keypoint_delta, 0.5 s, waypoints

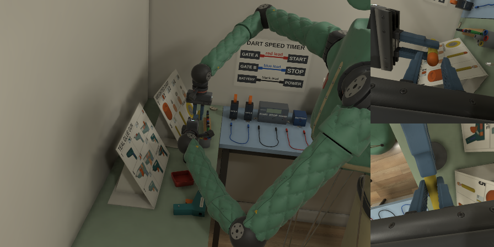R 103 835 1673, 0 100 -1, -98 0 20, 18. L 93 837 1633, 17 0 99, 0 100 0, 35. Base. Camera 1888, 3 46 89, 100 -5 0

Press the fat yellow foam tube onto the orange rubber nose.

R500500502496500501504500500 L497500484499510499499492499 B500500500
